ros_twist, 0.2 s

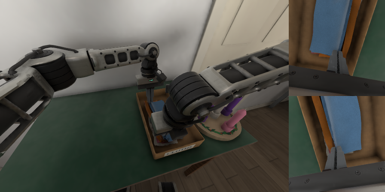R 293 -70 794, 18 5 -98, 26 -97 0, 3. L 458 -27 793, -18 -6 -98, -26 97 -1, 2. Base. Head 0 41. Camera 124 0 1108, 75 0 -66, 0 -100 0

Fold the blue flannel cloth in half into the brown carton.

right_twist: {linear: {x: -0.008, y: 0.035, z: -0.031}, angular: {x: 0.00, y: 0.00, z: 0.00}}
right_gripper: {position: 0.003}
left_twist: {linear: {x: -0.009, y: 0.031, z: -0.034}, angular: {x: 0.00, y: 0.00, z: 0.00}}
left_gripper: {position: 0.002}
cmd_vel: {linear: {x: 0.000, y: 0.000}, angular: {z: 0.00}}
head: {pan: 0.00, tilt: 0.00}
